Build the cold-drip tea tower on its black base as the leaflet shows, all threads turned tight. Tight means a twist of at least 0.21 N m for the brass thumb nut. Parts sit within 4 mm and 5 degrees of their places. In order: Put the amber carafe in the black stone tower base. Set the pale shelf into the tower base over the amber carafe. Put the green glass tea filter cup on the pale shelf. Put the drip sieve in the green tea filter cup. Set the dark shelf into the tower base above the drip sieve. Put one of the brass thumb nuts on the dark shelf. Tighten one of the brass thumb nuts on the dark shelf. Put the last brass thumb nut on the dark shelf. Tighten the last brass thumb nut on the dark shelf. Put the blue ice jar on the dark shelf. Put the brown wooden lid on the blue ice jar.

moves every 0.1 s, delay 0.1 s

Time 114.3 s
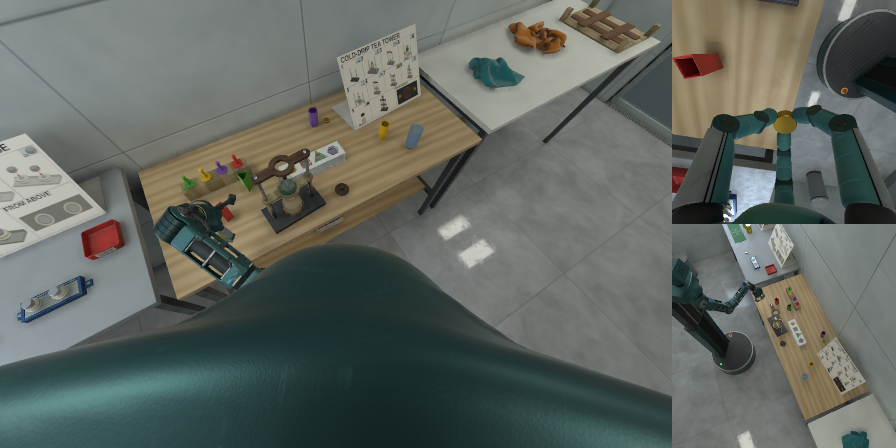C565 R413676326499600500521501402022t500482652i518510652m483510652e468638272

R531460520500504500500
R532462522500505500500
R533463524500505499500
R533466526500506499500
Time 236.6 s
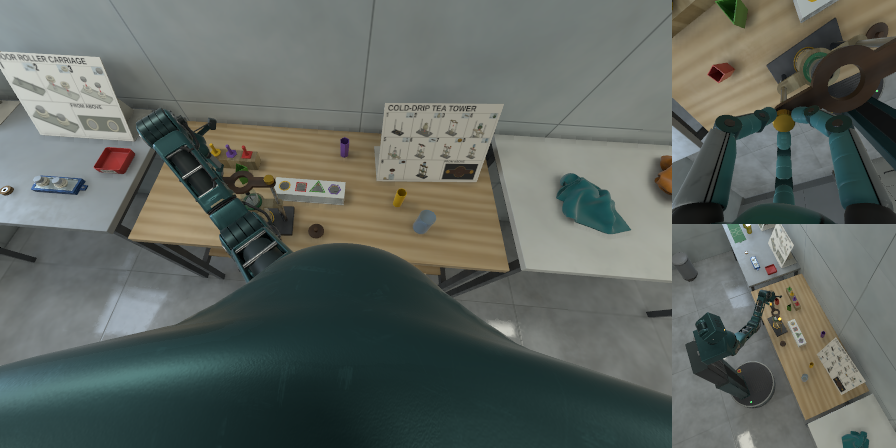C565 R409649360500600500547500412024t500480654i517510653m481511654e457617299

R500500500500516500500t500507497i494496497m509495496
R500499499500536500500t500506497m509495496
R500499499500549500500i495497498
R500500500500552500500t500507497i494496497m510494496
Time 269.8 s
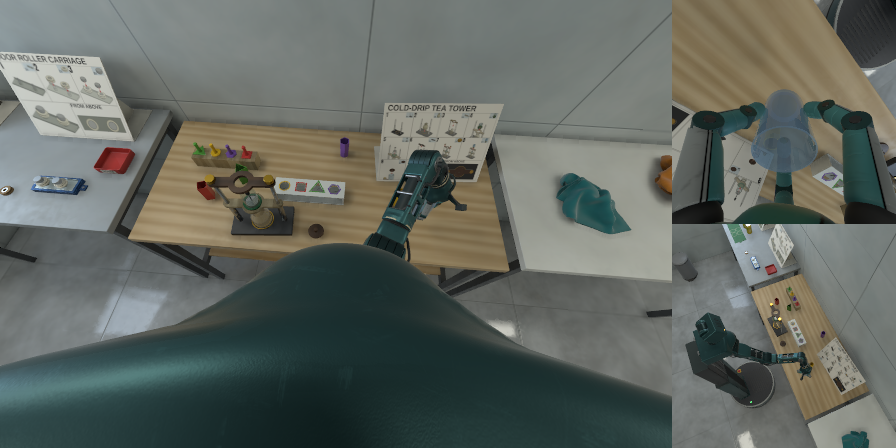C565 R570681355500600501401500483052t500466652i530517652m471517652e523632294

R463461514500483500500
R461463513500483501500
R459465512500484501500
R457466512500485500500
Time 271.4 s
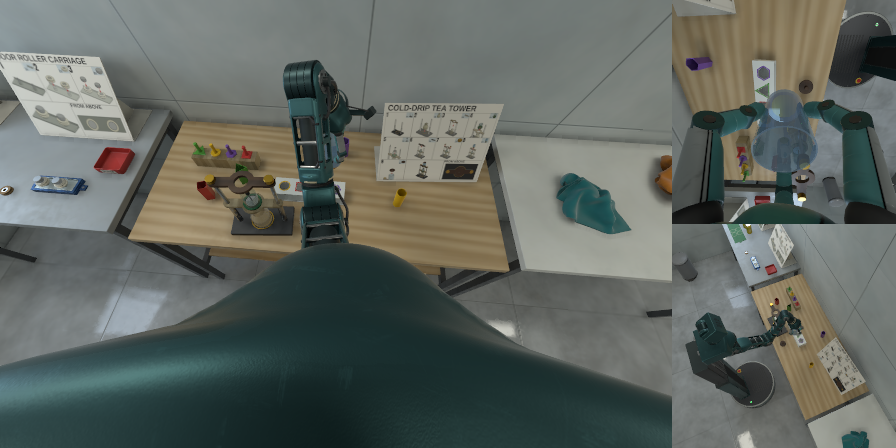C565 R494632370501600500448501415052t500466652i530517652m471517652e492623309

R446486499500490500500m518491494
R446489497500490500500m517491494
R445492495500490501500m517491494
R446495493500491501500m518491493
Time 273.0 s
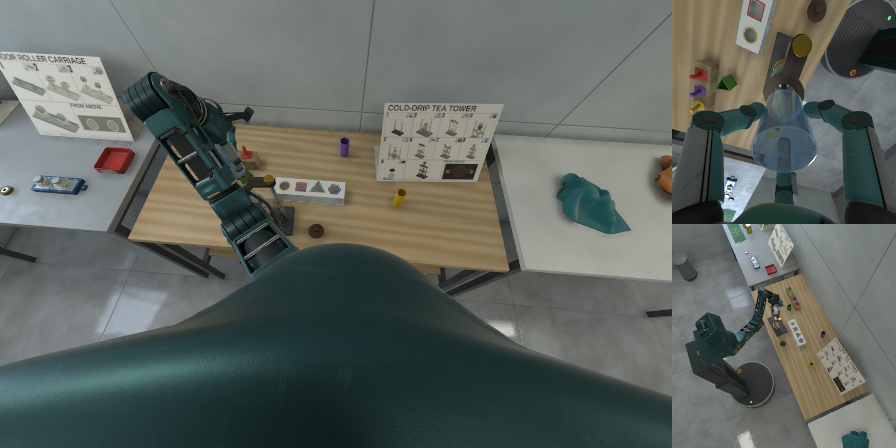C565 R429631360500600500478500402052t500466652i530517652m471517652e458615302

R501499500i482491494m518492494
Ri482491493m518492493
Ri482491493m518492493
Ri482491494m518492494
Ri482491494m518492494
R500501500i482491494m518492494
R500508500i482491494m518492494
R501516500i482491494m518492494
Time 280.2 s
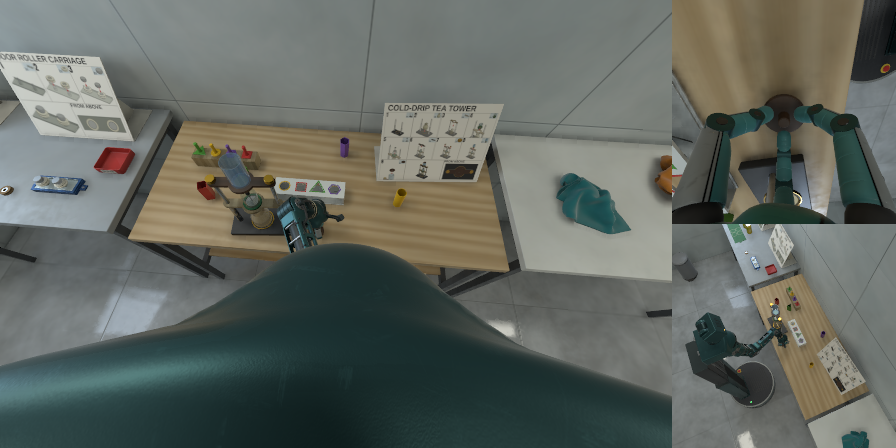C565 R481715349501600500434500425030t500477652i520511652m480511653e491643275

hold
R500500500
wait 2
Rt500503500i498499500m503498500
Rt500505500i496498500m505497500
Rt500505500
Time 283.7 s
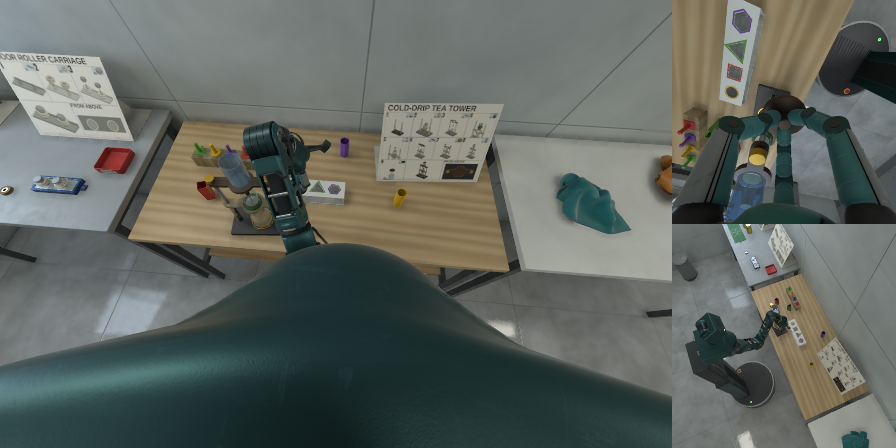C565 R470646354500600501476501403010t500487652i513507652m489506652e484635291

R471458508500490500500
R466461508500490500500i491495496
R462465507500490500500
R457472506500490501500
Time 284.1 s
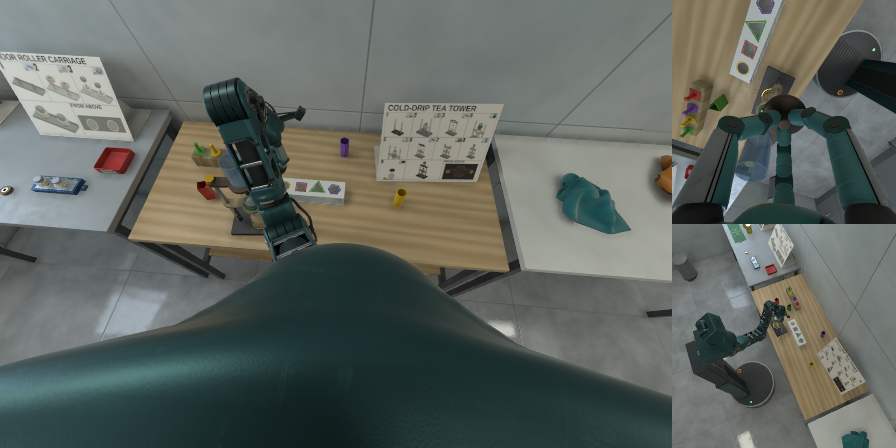C565 R457629358501600500491500400011t500487652i513507652m489506652e475624302

R454479505500490501500
R455487503500491500500
R459494502500492500500
R467500501500494501500
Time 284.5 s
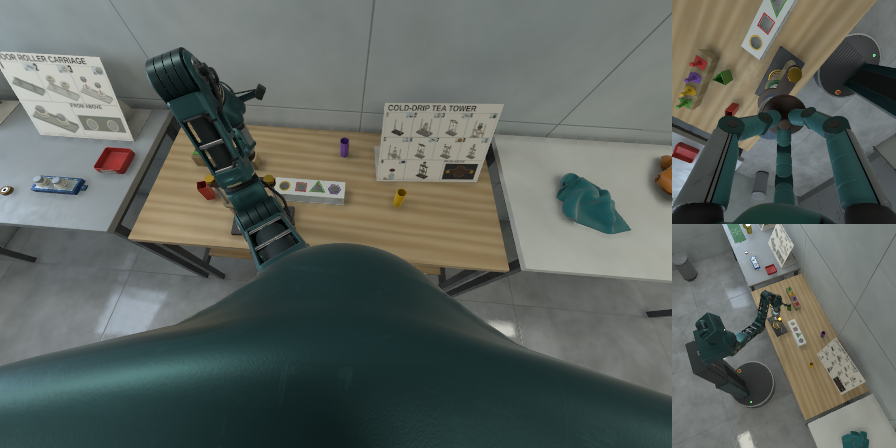C565 R438621360501600500505500400011t500487652i513507652m489506652e464615306

R476502500500496501500t500508496i490494494
R487502499i489493494m510494494
hold
R500500500
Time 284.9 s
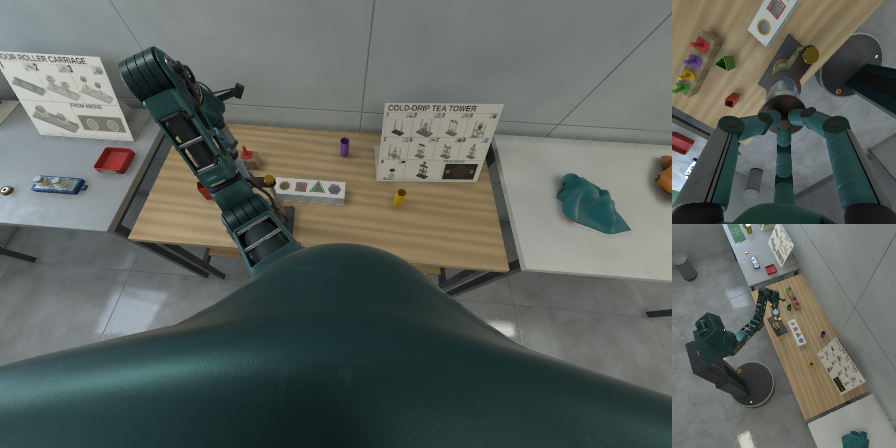C565 R430622360500600500510500400010t500487652i513507652m489506652e458612306

Rt500506497i491495495m508495495
hold
hold
hold
R500507500
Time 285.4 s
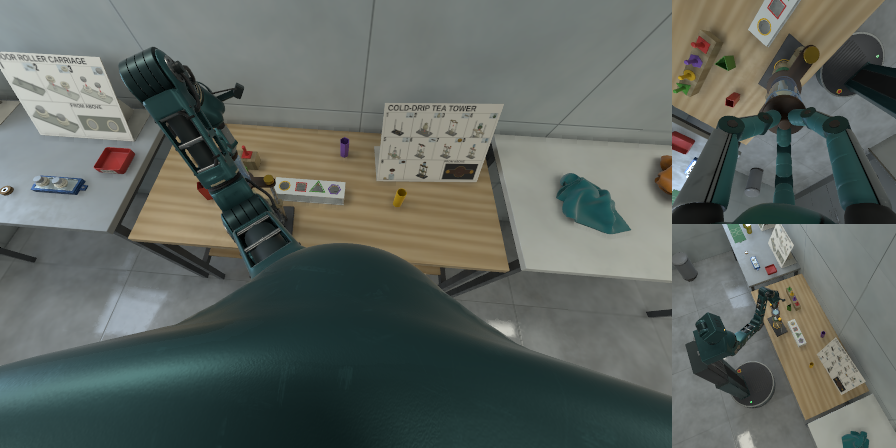C565 R430622360500600500510500400011t500487652i513507652m489506652e458612306

R500513500
R499514500
R499511501
R500508500
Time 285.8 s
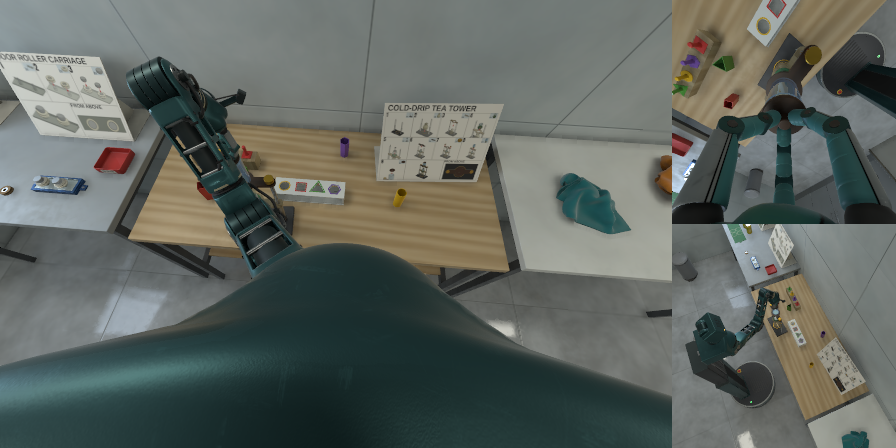C565 R429626360500600500510500400011t500487652i513507652m489506652e459614304

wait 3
Rt500503499i496497498m504497498
Rt500499500i499500500m501500500
Ri501500500m499500500
Rt500498500i501501500m499501500
Rt500498500i502501500m498501500
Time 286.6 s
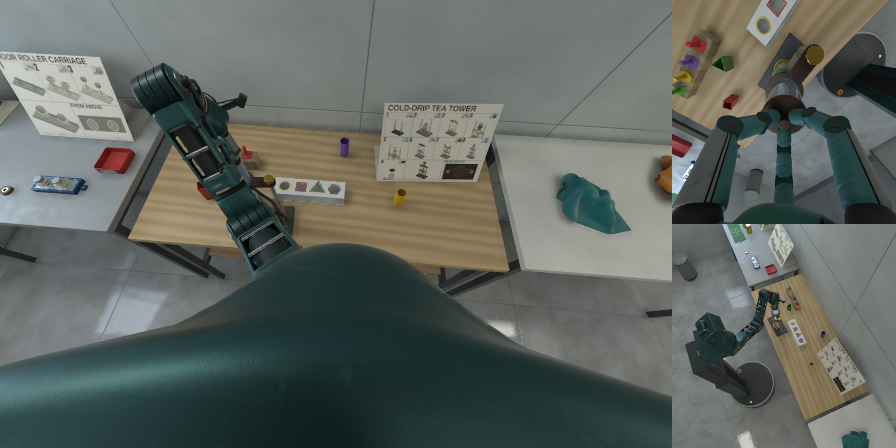C565 R429627360500600500510500400014t500485652i514508652m488507652e460615304

Rt500497500i503501500m497501500
Rt500493500i506503500m493504500
Rt500492501i507504501m492504501
Rt500492501i507504501m493504501
Ri505503501m495503501
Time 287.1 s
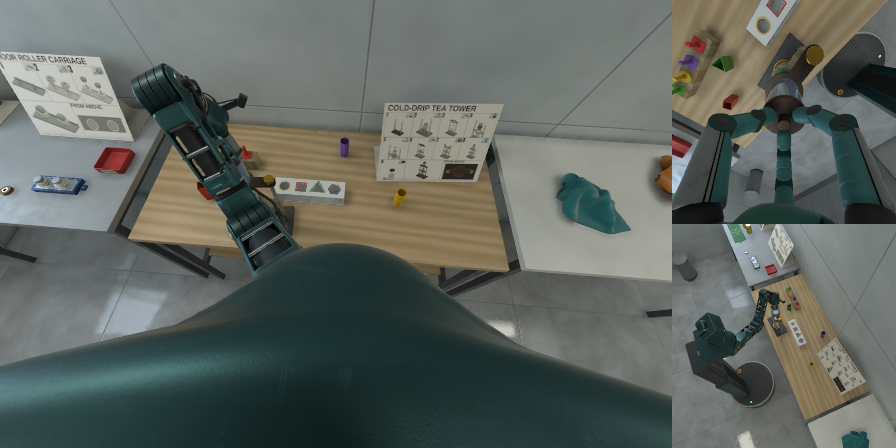C565 R429627360500600500510500400027t500478652i519511652m482511652e460615304

Ri504502501
Rt500500499i499500500m501500500
Rt500506498i493496497m507496497
Rt500510497i488493495m512493495
Rt500510497i487493494m513493494
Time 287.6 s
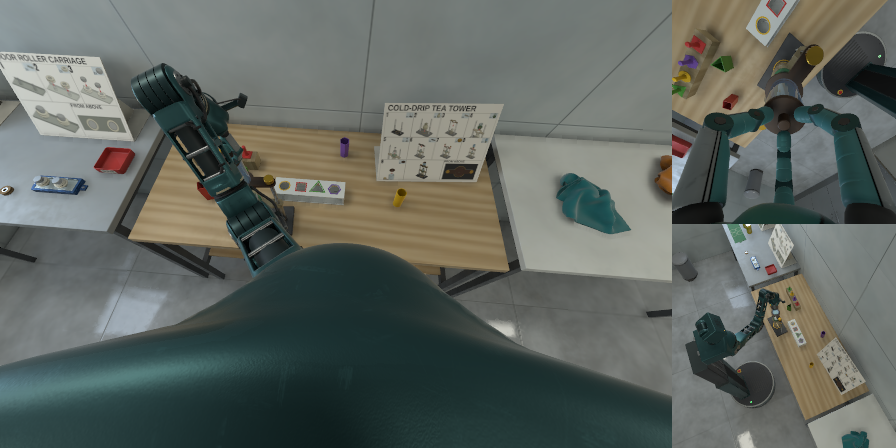C565 R429628360500600500510500400024t500479651i518510651m483510651e460615304

Rt500507497
Rt500493503i508505504m491505504
R500499500t500492504i510506505m489506505
R500493500t500492504i510506505m489506505
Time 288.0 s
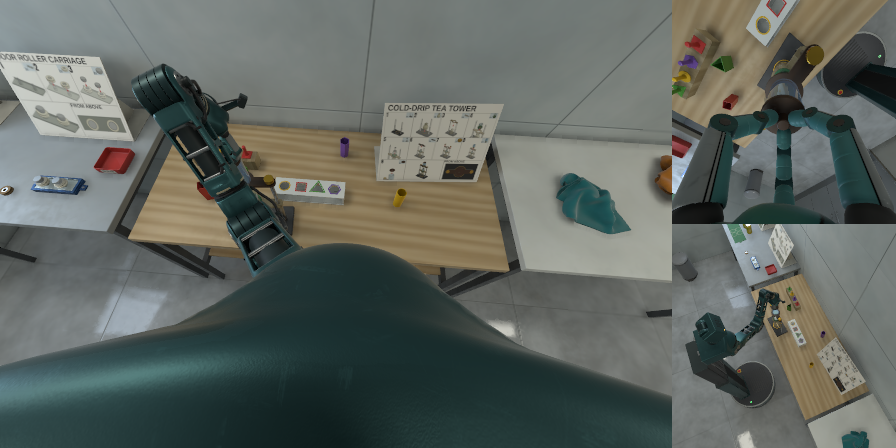C565 R429628360500600500510500400019t500481651i515509650m485508650e460615304

R500485500t500493502i505503502m494503502
R499477500t500494500i504502500m496503500
R497474498500499500500
R487475489500495500500i502501499
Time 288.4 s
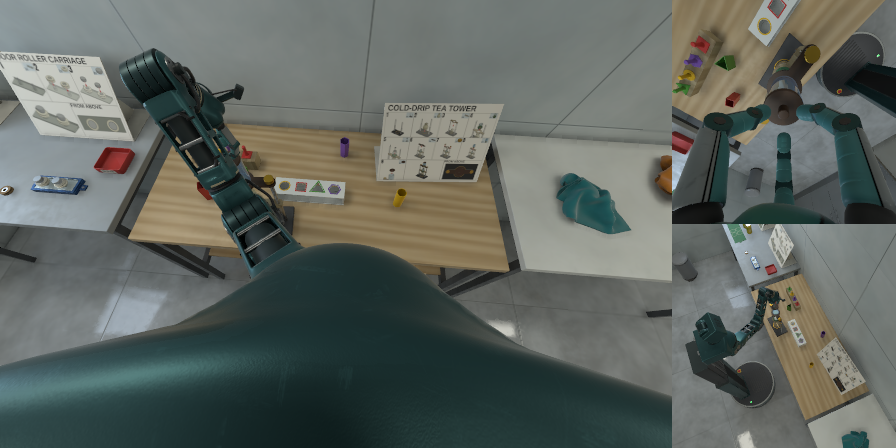C565 R429621360500600500510500400038t500472653i523513653m477513653e458612305

R476478479500491500500t500500499
R467486471500489500500
R462494468500488500500
R462501466500489499500
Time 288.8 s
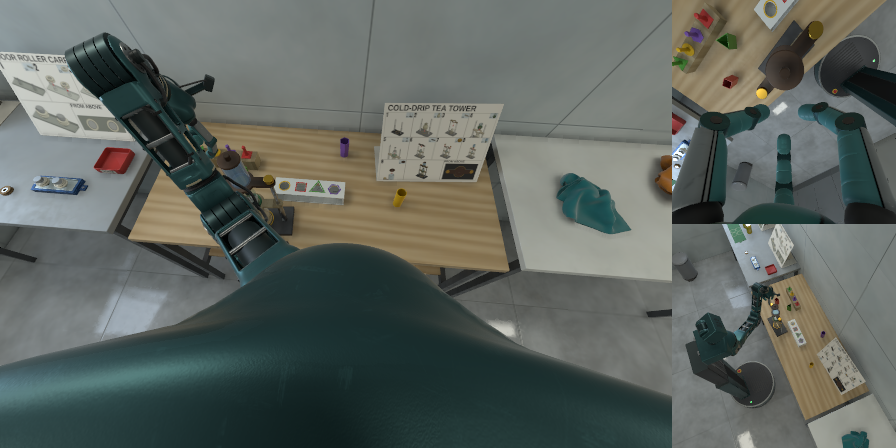C565 R418613351500600500522500403040t500472652i524514652m475514653e451607304

R463505467500489500500
R468508469500491500500
R472510473500493500500
R478510478500494500500
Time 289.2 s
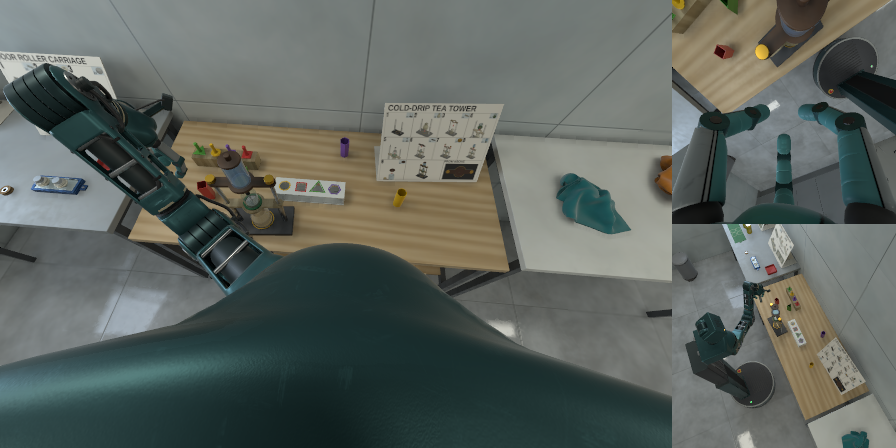C565 R404615337501600501536500407040t500472652i525514652m475514653e444608295

R483508483499496501500
R490505490499498501500
hold
hold
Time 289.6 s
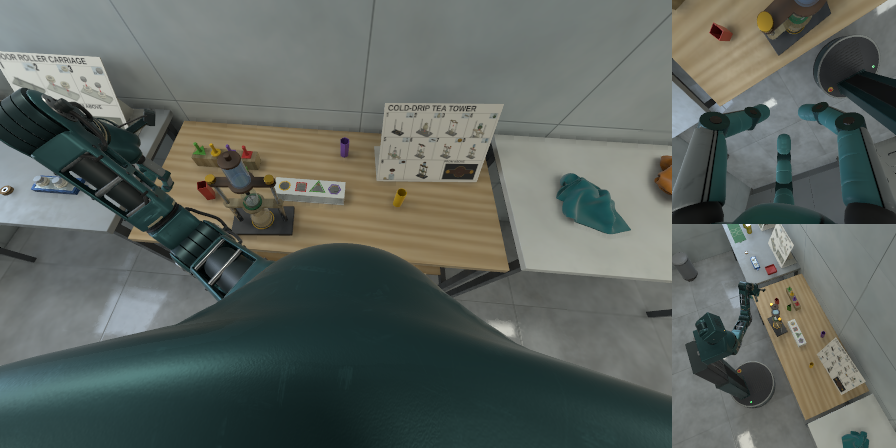C565 R397618331500600500541500409040t500472652i525514652m475514653e441609290

hold
hold
hold
hold
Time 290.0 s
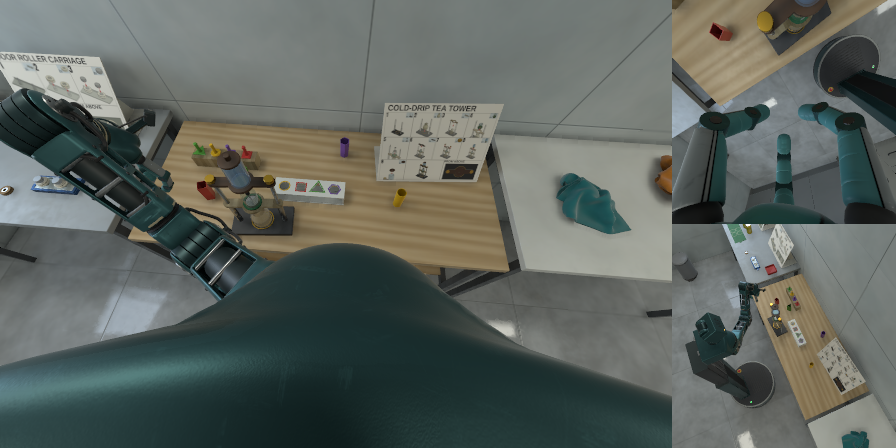C565 R397618331500600500541500409040t500472652i525514652m475514653e441610290

R500500500
hold
hold
hold
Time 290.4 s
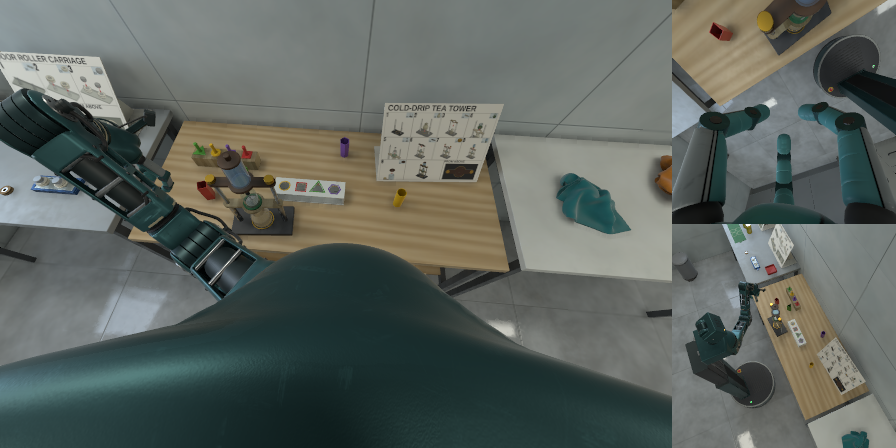C565 R397618331500600500541500409040t500472652i525514652m475514653e441610290

hold
hold
hold
hold
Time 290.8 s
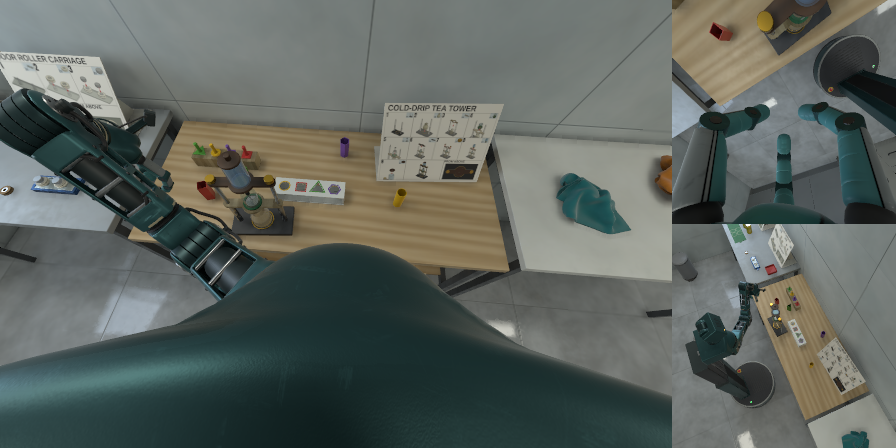C565 R397618331500600500541500409040t500472652i525514652m475514653e441610290

done
